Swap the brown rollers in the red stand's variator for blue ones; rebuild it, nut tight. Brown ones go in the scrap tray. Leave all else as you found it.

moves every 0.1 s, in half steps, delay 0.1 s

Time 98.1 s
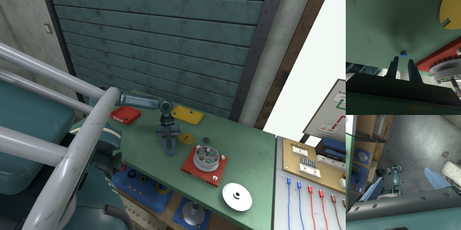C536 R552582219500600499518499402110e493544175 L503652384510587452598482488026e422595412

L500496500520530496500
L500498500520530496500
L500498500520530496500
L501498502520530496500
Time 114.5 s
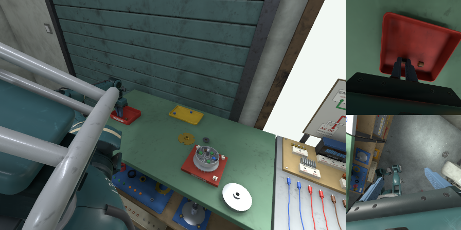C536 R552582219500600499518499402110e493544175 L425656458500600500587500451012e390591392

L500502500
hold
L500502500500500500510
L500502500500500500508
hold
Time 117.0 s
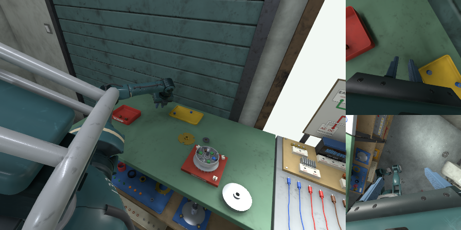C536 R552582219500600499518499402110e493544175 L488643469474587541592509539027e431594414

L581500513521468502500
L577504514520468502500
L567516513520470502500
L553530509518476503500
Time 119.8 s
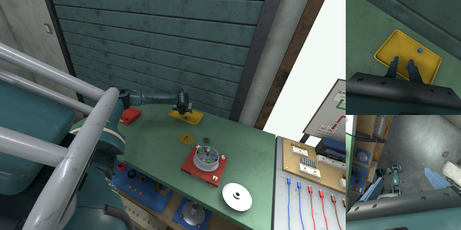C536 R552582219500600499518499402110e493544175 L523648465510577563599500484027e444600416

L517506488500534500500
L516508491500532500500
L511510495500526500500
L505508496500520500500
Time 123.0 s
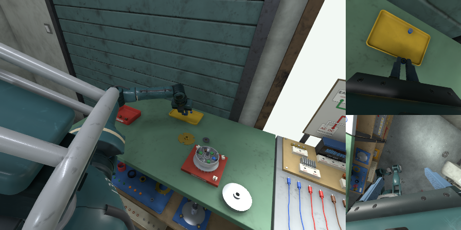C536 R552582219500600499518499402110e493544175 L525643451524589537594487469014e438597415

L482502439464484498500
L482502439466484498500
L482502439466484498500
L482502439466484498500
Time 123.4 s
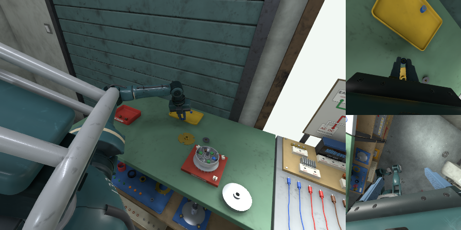C536 R552582219500600499518499402110e493544175 L521643437522596516597480486014e434595415

L482502439466482498500
L482502439466482498500e478496496
L482500439466484498500e476500497
L482500439466484498500
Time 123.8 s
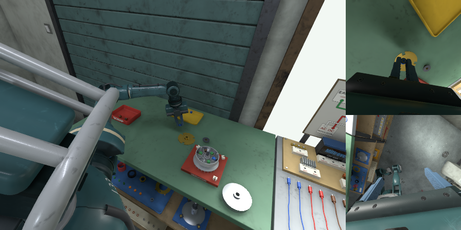C536 R552582219500600499518499402110e493544175 L516643424523597495597478504014e429594414

L482500439464484498500
L482500439464484498500
L483498438466484498500
L484498440468484497500
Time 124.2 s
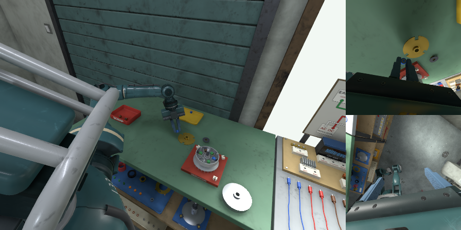C536 R552582219500600499518499402110e493544175 L512643410526593472595480522014e423593412

L482498441466482498500
L482504441466482498500
L482510441465484496500
L483520444465484496500
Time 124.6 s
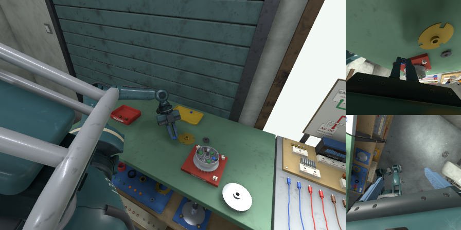C536 R552582219500600499518499402110e493544175 L508643397532583454591487539014e416590410

L485532450466484498500
L489540464468486499500
L493544477472488498500
L497542490485492498500
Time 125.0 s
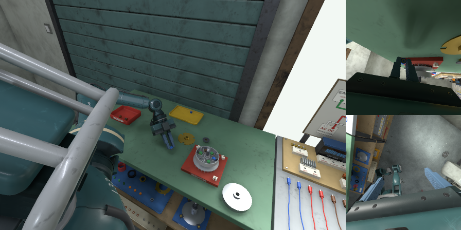C536 R552582219500600499518499402110e493544175 L505649386539569439585497552014e412590408

L499538496
L500522500
hold
hold
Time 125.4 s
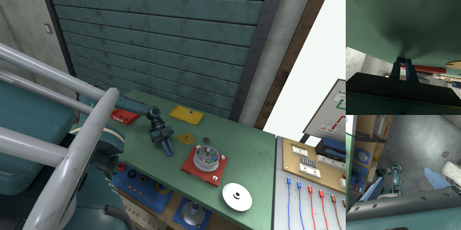C536 R552582219500600499518499402110e493544175 L504657385542564436583500555014e413591408

hold
L500500500500500500513
hold
hold
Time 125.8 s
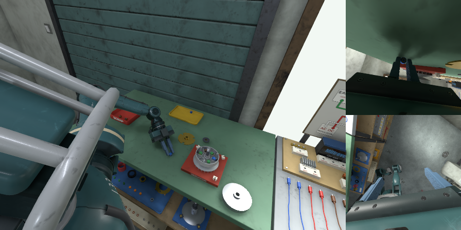C536 R552582219500600499518499402110e493544175 L504657385542564436583500555021e413591408

hold
L500494500502502499500
L500480500506508498500
L499476498510514497500
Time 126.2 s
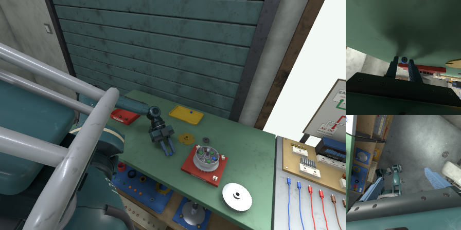C536 R552582219500600499518499402110e493544175 L504656385541565436584499554027e413590408

L499482496512518498500e505510503
L499490498514522498500e510510505
L499496498516526497500
L498500499518530497500
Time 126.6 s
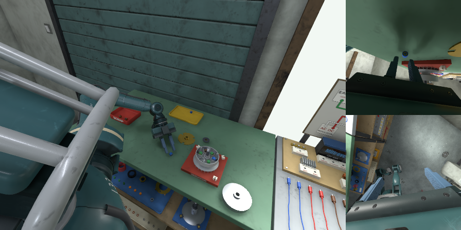C536 R552582219500600499518499402110e493544175 L504652385533570437591493540027e414591409

L499498498520530496500
L498498499520530496500
L498498499520530496500
L499500498520530498500
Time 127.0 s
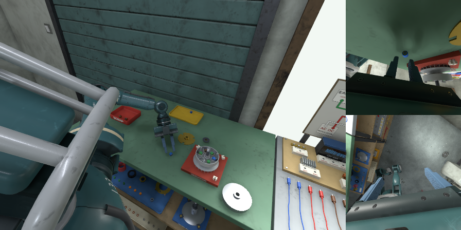C536 R552582219500600499518499402110e493544175 L504652385522578442598485517027e418592410

L499500498520530498500
L499498498520530496500
L499498498520532496500
L500498500520530496500
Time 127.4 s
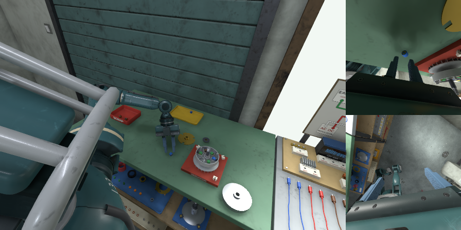C536 R552582219500600499518499402110e493544175 L503652384511586450598482491027e422593412

L500498500520530496500
L500498500520530496500
L500498500520530496500
L500498500520530496500
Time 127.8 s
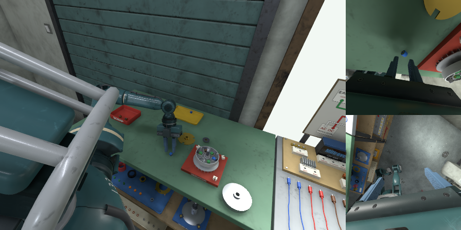C536 R552582219500600499518499402110e493544175 L503651384504592462592482466027e426594413

L501498502520530496500
L501498502520530498500
L502498501520530498500
L502498501520532496500
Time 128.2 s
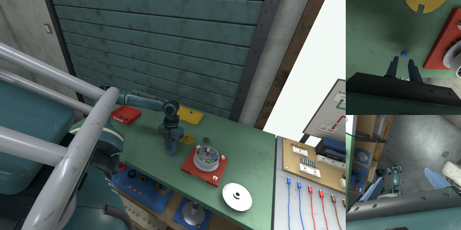C536 R552582219500600499518499402110e493544175 L504651385500597476581486444027e430595414

L501498502520532496500
L501496502520530496500
L502496501520528496500
L502496499518524497500
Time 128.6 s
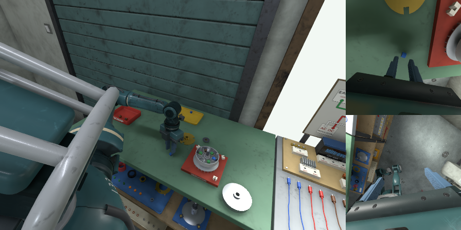C536 R552582219500600499518499402110e493544175 L504650385499600491565494425027e433595415

L502498499512520498500
L502498501508512498500
hold
L500500500
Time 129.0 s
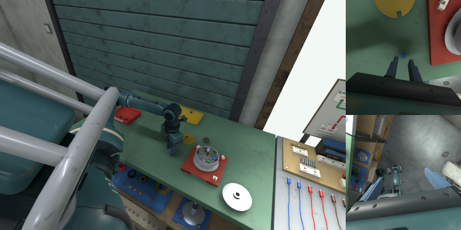C536 R552582219500600499518499402110e493544175 L504650385500600500555499417027e435596415

hold
hold
L500518500501502502496
L502534501501504502500
L502534501
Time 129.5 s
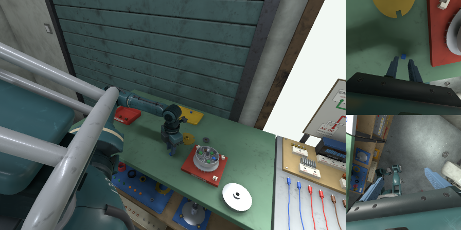C536 R552582219500600499518499402110e493544175 L504652385500600500555500416023e435596415

L501526502
L498514501
hold
hold
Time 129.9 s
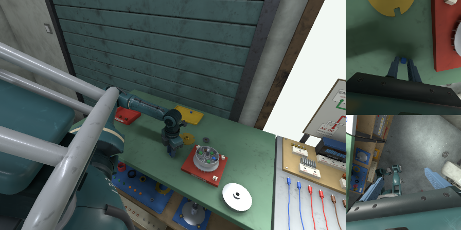C536 R552582219500600499518499402110e493544175 L504657385500600500554500416023e435596415

L500500500500500500477
hold
hold
hold
hold
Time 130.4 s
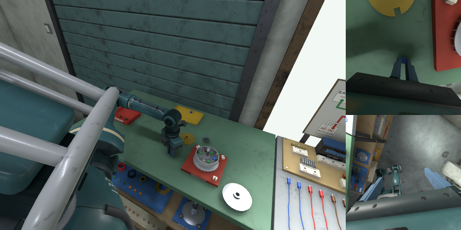C536 R552582219500600499518499402110e493544175 L504657385500600500554500416012e435596415

hold
L500480500
L500460500
L500450500
L502444499
